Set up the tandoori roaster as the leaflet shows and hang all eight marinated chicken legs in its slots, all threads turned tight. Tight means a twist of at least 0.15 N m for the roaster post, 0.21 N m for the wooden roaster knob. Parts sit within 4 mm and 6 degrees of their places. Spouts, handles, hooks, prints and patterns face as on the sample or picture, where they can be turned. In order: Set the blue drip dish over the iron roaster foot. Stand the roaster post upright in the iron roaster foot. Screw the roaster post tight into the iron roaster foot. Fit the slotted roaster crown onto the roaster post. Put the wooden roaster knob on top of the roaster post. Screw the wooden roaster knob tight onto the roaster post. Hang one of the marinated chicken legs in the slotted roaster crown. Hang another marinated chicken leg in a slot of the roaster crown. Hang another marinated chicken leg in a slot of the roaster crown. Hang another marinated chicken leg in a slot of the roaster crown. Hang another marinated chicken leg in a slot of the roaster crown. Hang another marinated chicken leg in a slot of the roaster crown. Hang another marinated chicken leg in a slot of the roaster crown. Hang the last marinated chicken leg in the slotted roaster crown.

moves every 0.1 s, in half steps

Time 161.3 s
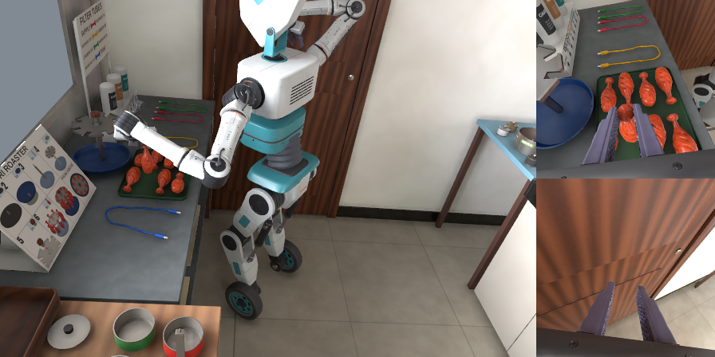C535 R551651745535571561587501450036e603597709 L410703570498571570600500502024e480680505

L500484500510500500500
L500494500506500499500
hold
L500500500
hold
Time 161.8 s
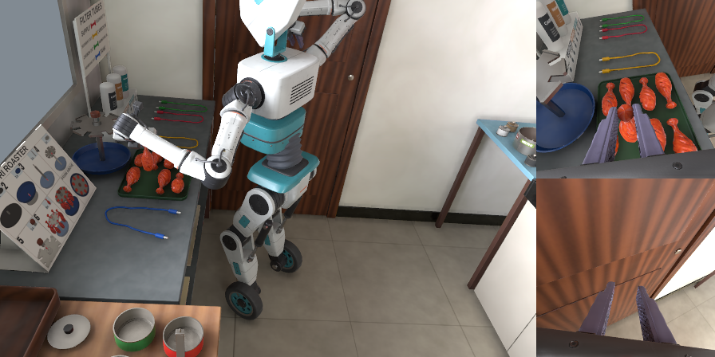C535 R551651745535571561587501450036e603597709 L410701570499567574600500502024e480681506

L493496500500498500500
L482490498500492500500
L464482492500484500500
L442472489500474500500
L424472487500468500500e476488500
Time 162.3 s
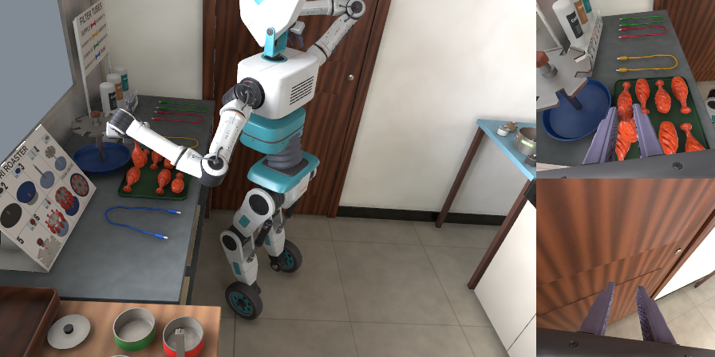C535 R552651745535571561587501450036e603597709 L400696568487567573598500517024e478678505

L416480484500466500500e474492502
L412490484500464500500
L409496484499464502500
L408498483499464502500
L408498483502462501500e471482504
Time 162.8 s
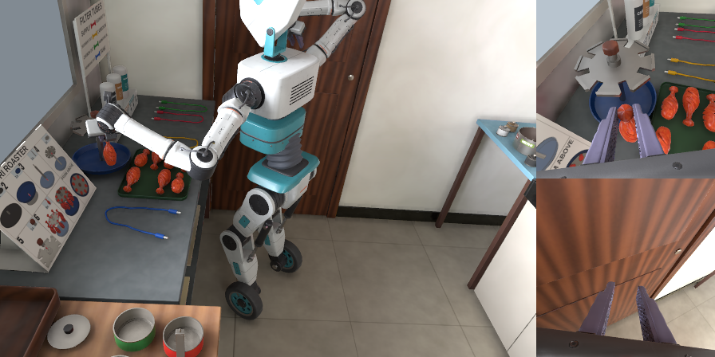C535 R551651745535571561587501450036e603597709 L375694564464568564587500549024e470673505

L408500486500462500500e469484506
L409500489499464502500
L407500498499464502500
L408498508500462500500
L412498520502462501500
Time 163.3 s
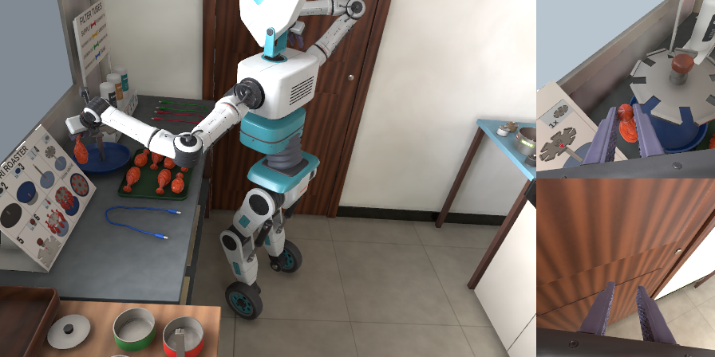C535 R551651745535571561587501450036e603597709 L349694563444568548565500576024e459664508

L417500533502464501500
L425500546499464502500
L432498558499462502500
L443498570500464500500
L453500579500464500500
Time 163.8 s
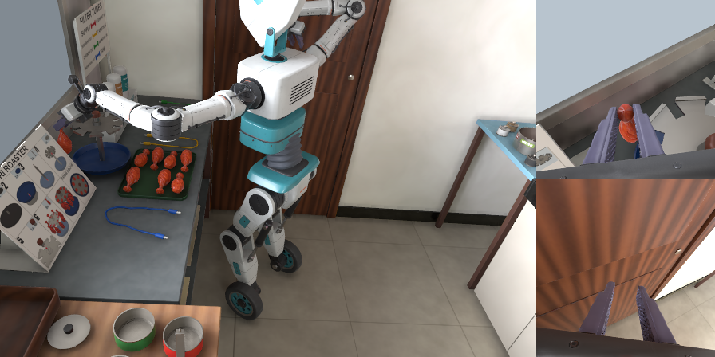C535 R551651745535571562587501450036e603597709 L330694578431568526536500593024e442650517

L469500581500464500500
L488500579500468500500
L504498565502474501500
L516496545502480501500
L525498524500488500500
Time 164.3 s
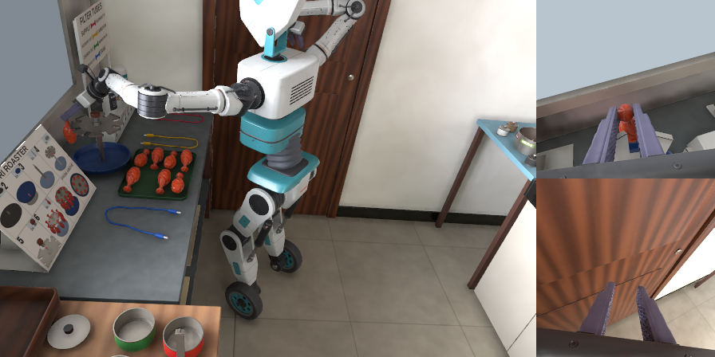C535 R551651745535571561587501450036e603597709 L330694595427567508511500599024e429641533

L530498509
L533500501
L535502495
L532502495e515500481
L526504498
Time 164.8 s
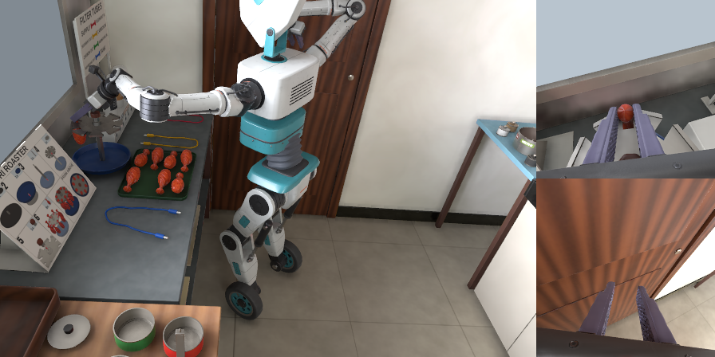C535 R551651745535571561587500450036e603598709 L338694595426567508511500599024e431642529

L517504500
L510504500
L503504499500500500511
hold
hold
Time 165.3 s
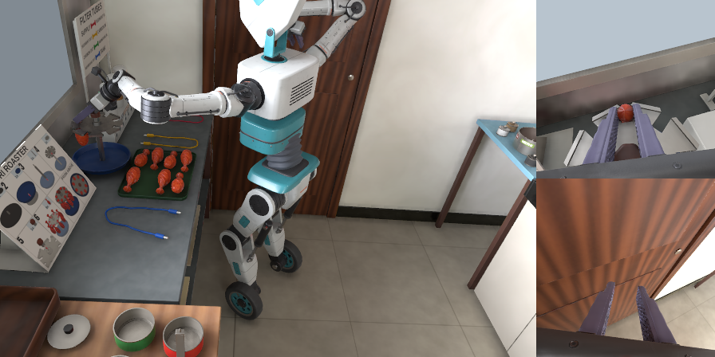C535 R551651745535571561587501450036e603598709 L340696595427567508511500599024e432642528

hold
hold
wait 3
L500494500
L502488501
L505480506498502499500
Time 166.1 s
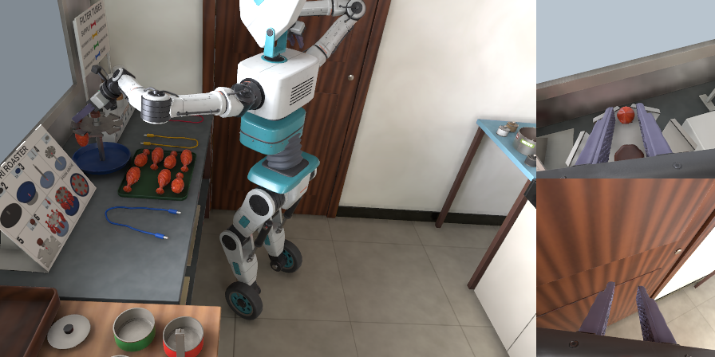C535 R551651745535571561587501450036e603598709 L340694595427568508511500599035e432642528

L510476514495504494500
L519472525490508490500
L527470535486512488500
L535472548481514485500
L541480557477516480500
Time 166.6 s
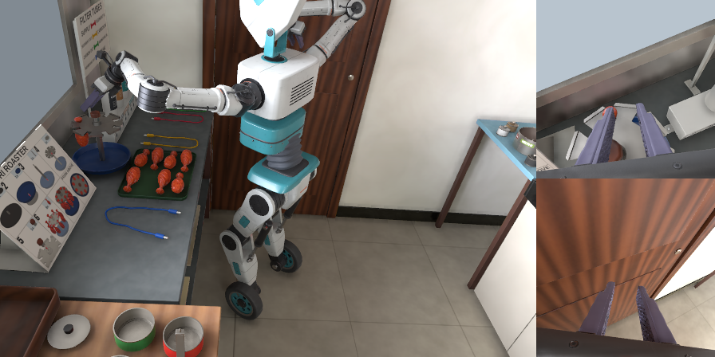C535 R552651745535571561587501450036e603598709 L348686604435576505521511597035e429636534

L545482562476518479500
L546482560476520479500
L547480559477520477500e482454570
L546482560477518477500e484454576
L546482560476518479500
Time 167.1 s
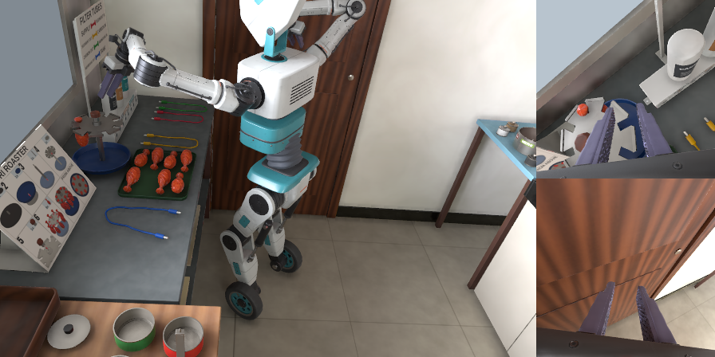C535 R551651745535571562587501450036e603597709 L359681620451587498540525588035e423624553

L547482559476520479500
L547484556476520479500
L547490549476520479500
L550500534477520480500
L553514519477518480500
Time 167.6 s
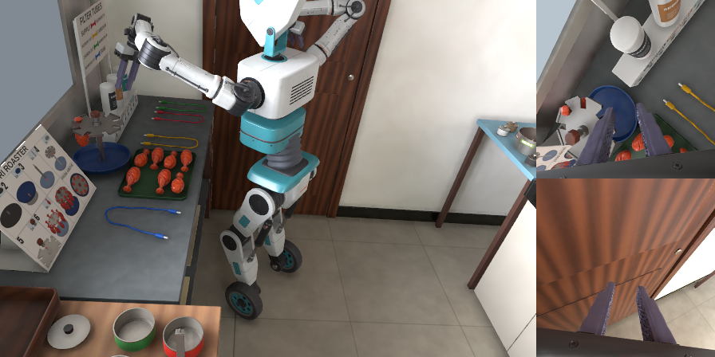C535 R552651746535571561587501450036e603597709 L372678633468593484562533571035e422618574

L554530503477518477500
L554540491477520477500
L557548481476520479500
L559550477476518479500
L559552477476518479500e496514517
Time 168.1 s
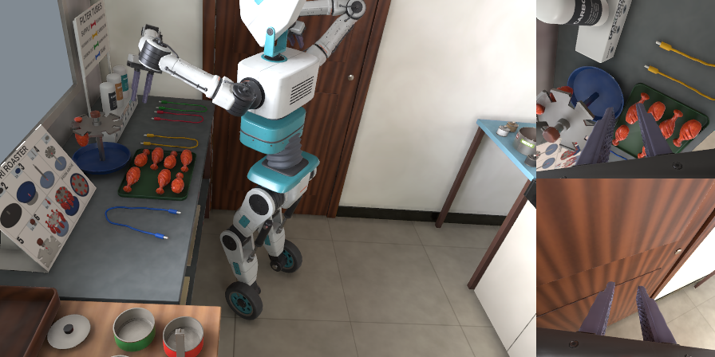C535 R552651745535571561587501450036e603597709 L388689631483593467580532551035e420621581

L557552476476520479500e496514519
L557552476476520479500
L558552474476518479500
L558550474477518477500
L556550475477518477500
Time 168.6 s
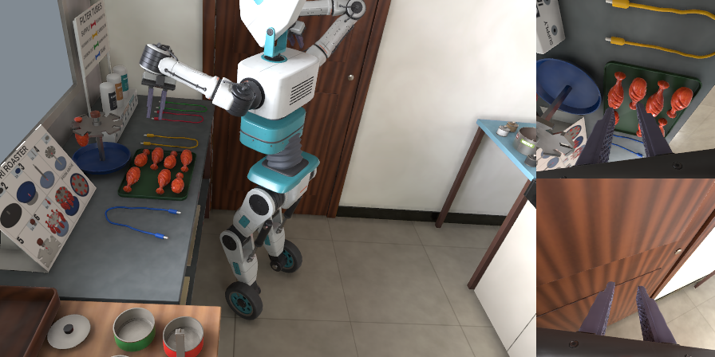C535 R552651745535571561587501450036e603597709 L404704624494585448593524528035e419627587

L555550477476518479500
L556548478476520479500
L555546477476518479500
L552546477477516480500
L544540482481514482500
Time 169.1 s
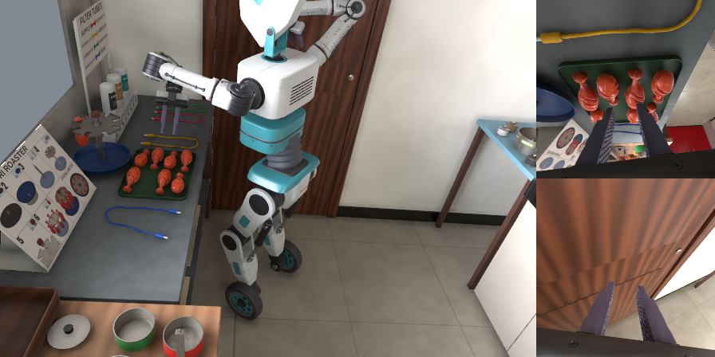C535 R551651745535571561587501450036e603597709 L421718617499571429600507505035e418637596

L535530485486512485500
L524520490490508490500
L515512496495506494500
L506506499
L501502498
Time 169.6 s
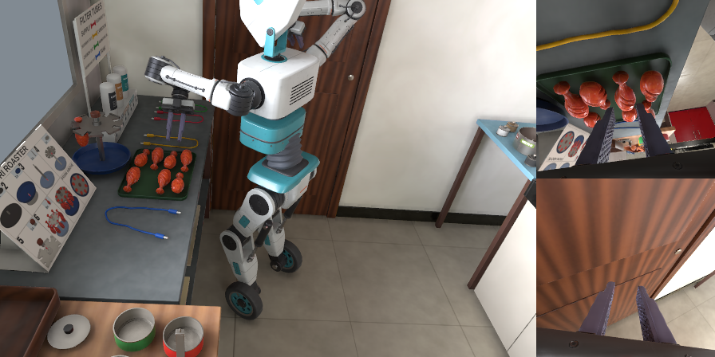C535 R552651745535571561587501450036e603597709 L425722615499566425600500498035e418642600

hold
L500500500
hold
L500506500
L500516500
L500528500e502512511
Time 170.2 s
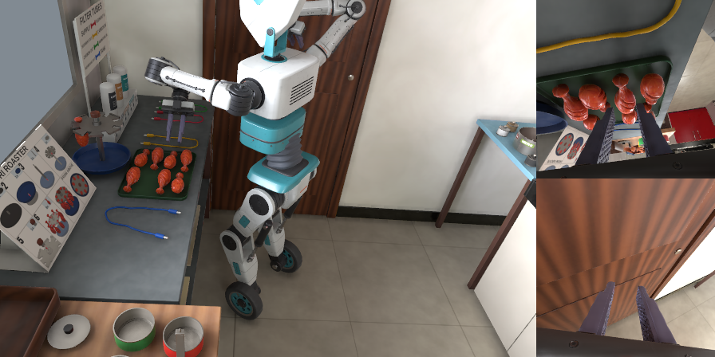C535 R552651745535571561587501450036e603597709 L425725615499566425600500499035e418643600

L497538501
L497542501500502500500
L498544499
L500540500
L500534500
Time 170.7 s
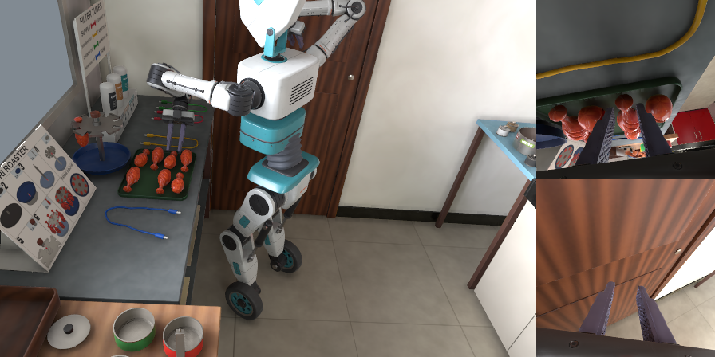C535 R551651745535571561587501450036e603598709 L425735615499565424600500498035e419650604

L500526500
L500518500
L499512502
L500508500
hold
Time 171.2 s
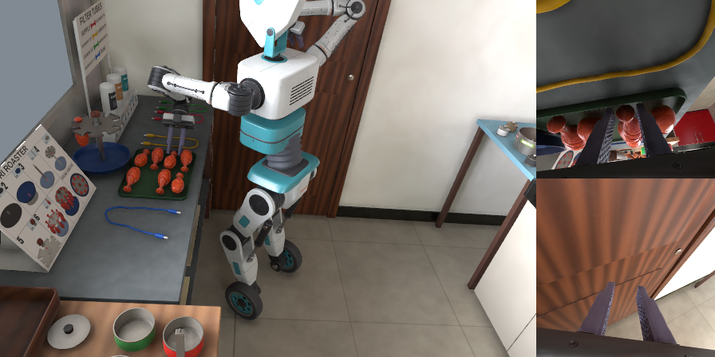C535 R552651745535571561587501450036e603598709 L425740615498566425600500498035e419653605

hold
hold
L500500500500500500497
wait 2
L500500500500500500497
hold
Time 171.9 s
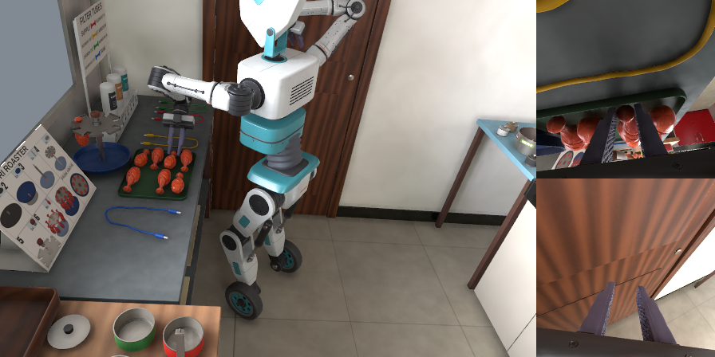C535 R552651745535571561587501450036e603598709 L425740615498566425600500498029e419653604

L500500500500500500497
hold
L500498500500500500497
hold
hold
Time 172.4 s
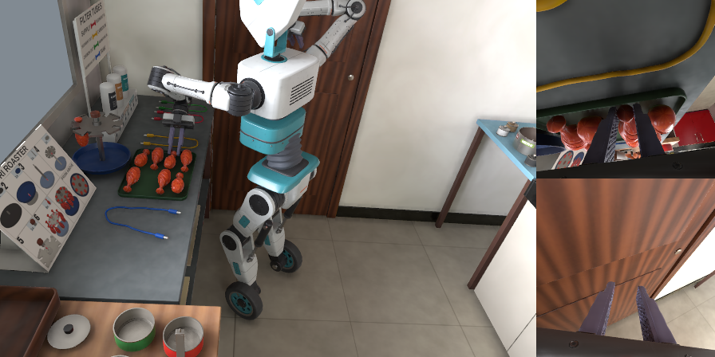C535 R551651745535571561587501450036e603598709 L425740615498566425600500498025e419652604

L500498500502500501500
L500496500504500501500
L499490497513500499500
L499484494523500499497
L500478493529500500500
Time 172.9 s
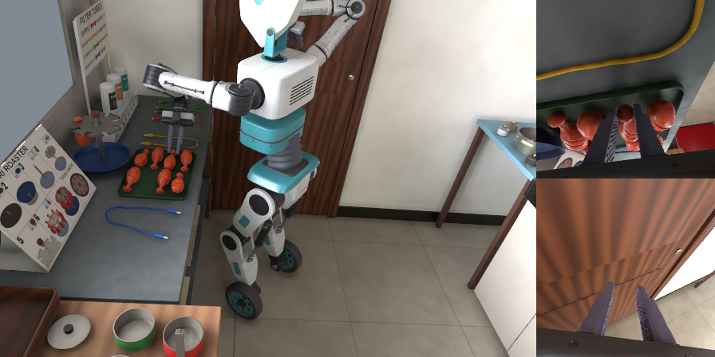C535 R551651745535571561587501450036e603598709 L425737614498575434600500498025e417648597

L500476493532500500500
L500474493533500498500
L500474493534500496500
L498472492533500498500
L500472493534500499500
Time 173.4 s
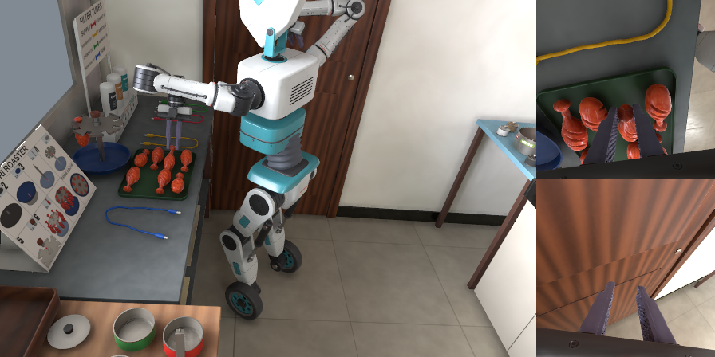C535 R551651745535571561587500450036e603598709 L425730612499593463600500497024e415639571

L500472493534500499500e519486401
L500474493533500498500
L500476493533498498500
L499476494534498499500
L499476494534500499500
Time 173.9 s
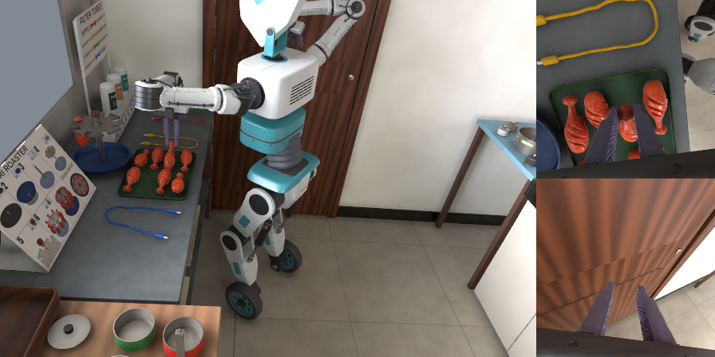C535 R551651745535571561587501450036e603597709 L425723610499600497600501498024e423640542

L501476496534500499500
L501478496534500499500
L499482494534500499500
L501482496536500498500
L499482497534500496500
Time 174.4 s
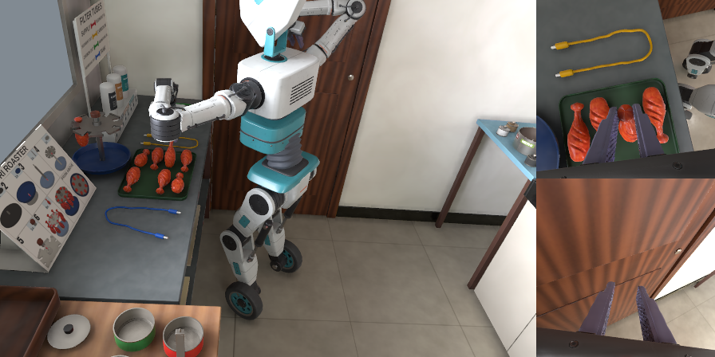C535 R551651745535571561587501450036e603597709 L425717609501595531600500498024e441650518

L499480497534500499500
L501474498534500499500
L501466498534500499500e575548464
L498460499534500499500e570544472
L500456500534500499500e565540479
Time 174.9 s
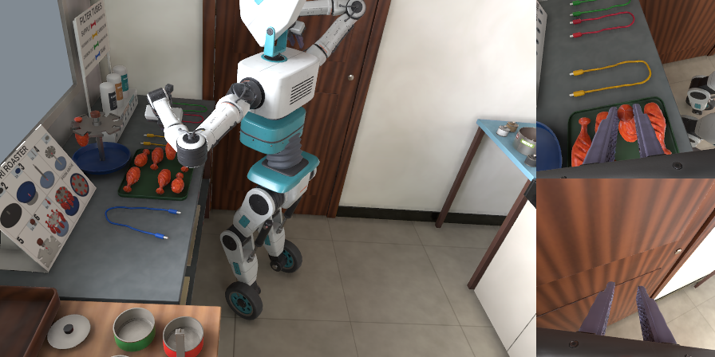C535 R551651745535571561587500450036e603597709 L425709609501580560600500498024e462662506

L501456498533500498500
L500460500527500499500
L499472502517500500500
L499484502510500500500
hold
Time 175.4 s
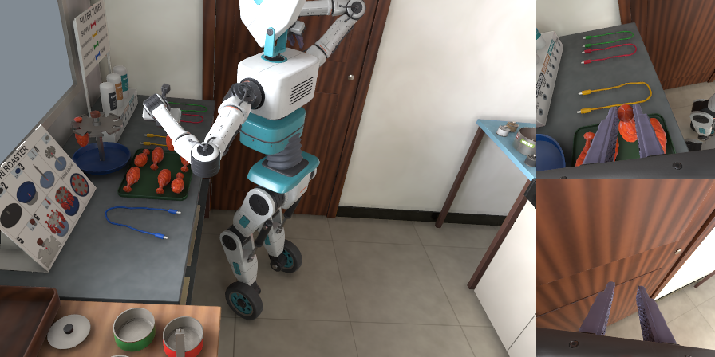C535 R551651745535571561587501450036e603597709 L425701609502567574600500498024e473669503

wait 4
L501500498
hold
hold
hold
L493494503502496501500
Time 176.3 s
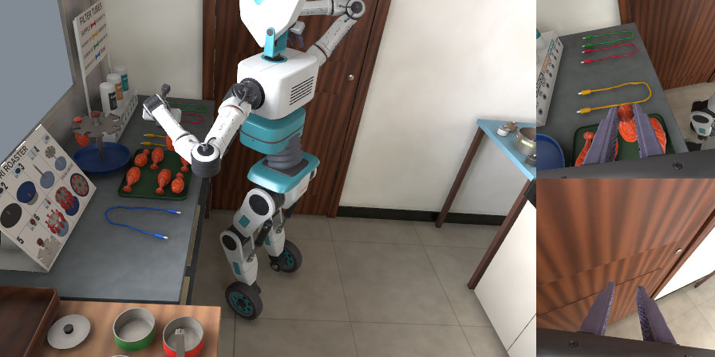C535 R551651745535571561587501450036e603597709 L425701609502567574600500498024e473669503

L482490505502488501500
L468484507500478500500
L459478511500470500500
L452476513501464498500e482490505
L449478514501462498500e477488506
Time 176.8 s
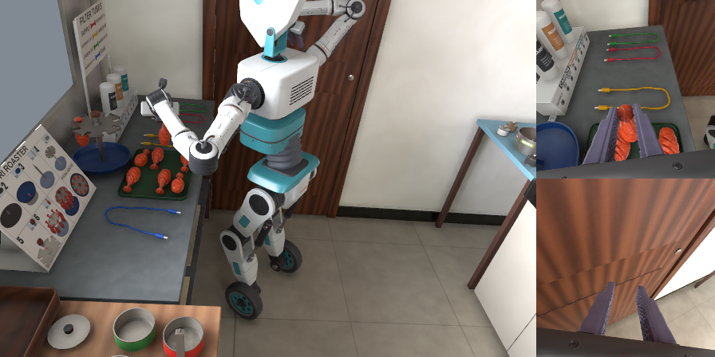C535 R552651745535571561587501450036e603597709 L416697611485567573598500520024e470667504

L445484513500462500500e472484505
L444492515500462500500e466480508
L441496516500462500500e460478509
L442500514500462500500
L442498514502462501500
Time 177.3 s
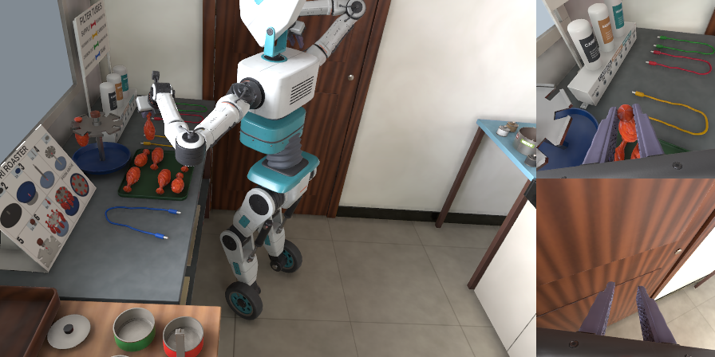C535 R551651745535571561587501450036e603597709 L400694615460567562584500554024e460661507

L444500515500462500500
L444498515501462498500
L442500514501462498500
L442500514502462501500
L442498514502460501500
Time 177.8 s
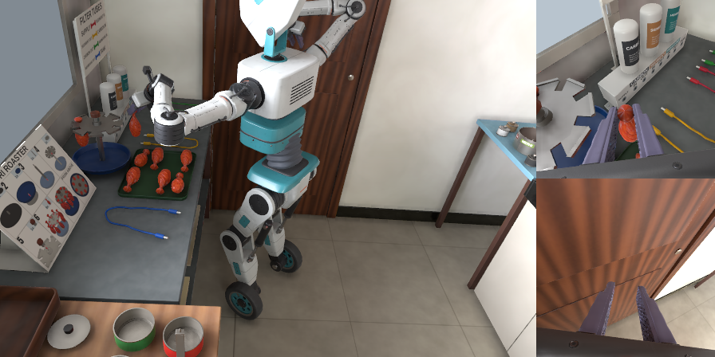C535 R551651745535571561587501450036e603597709 L384695619441567545560500580024e443651516

L442498514500460500500
L442498514500462500500
L442498514500462500500e445464574
L443498512500462500500e451464576
L443498512502462501500
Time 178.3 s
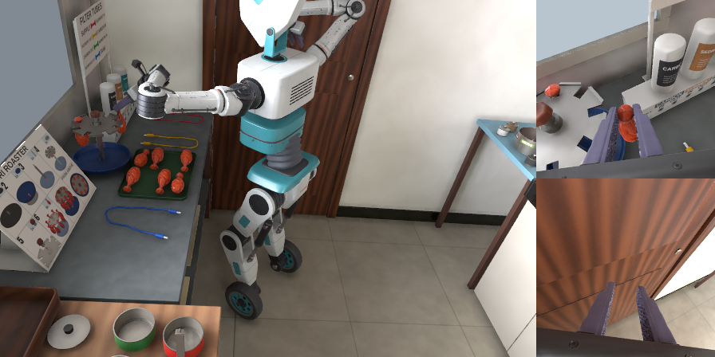C535 R551651745535571562587501450036e603597709 L367694623429567520527500596024e426640536

L444500508502462501500
L443498502500464500500
L442498497500464500500
L442498492500462500500
L444498486500462500500
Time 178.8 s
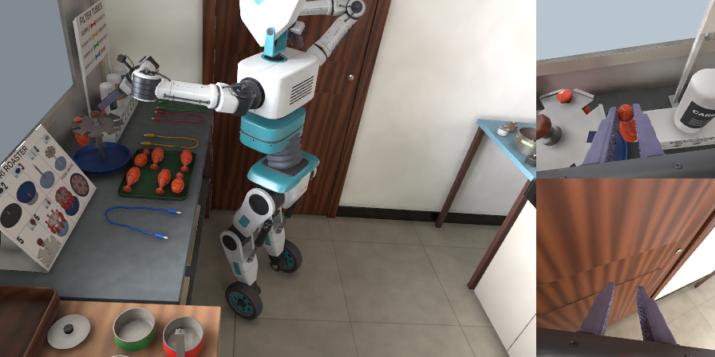C535 R551651745535571562587501450036e603597709 L353694624426567496495500600024e418637556

L450498478502464501500e488494557
L455498470502464501500
L468496466499470502500
L484498467499478502500
L500498468499488502500
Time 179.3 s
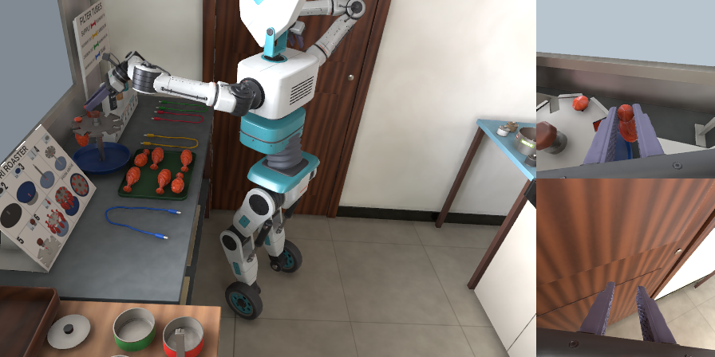C535 R551651745535571561587501450036e603597709 L341694615432567471461500592024e416637567

L515498471500496500500
L520500470
L522500471
L520502475
L515504481
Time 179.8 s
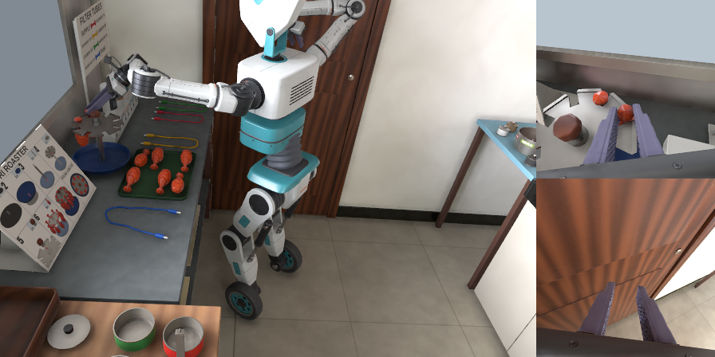C535 R551651745535571561587501450036e603597709 L345694608432567470460500591024e417637558

L510506490
L506506495500500500511
hold
hold
hold
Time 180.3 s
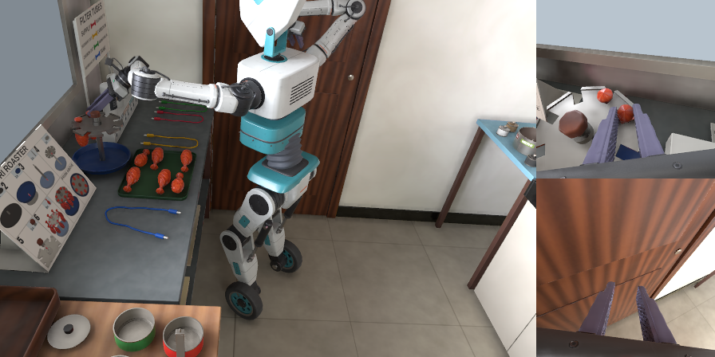C535 R551651745535571561587501450036e603597709 L347695607432567471460499592024e418638557

hold
L501504503
hold
hold
L501498503
L501492503
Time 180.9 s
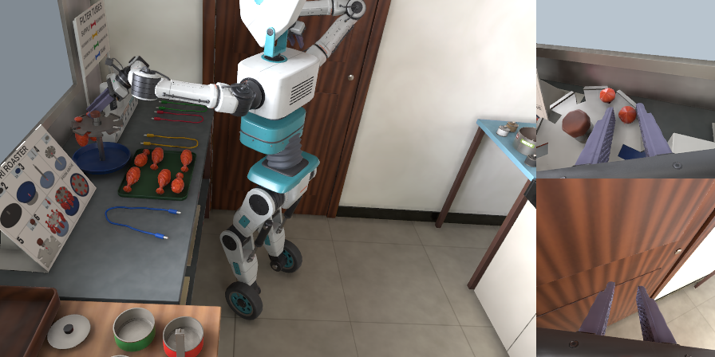C535 R552651745535571561587501450036e603597709 L347695606432567470459500591035e418638557

L503482507498502496500
L506472509496506495500
L513470513494510491500
L518468517492512487500
L522472525488518482500
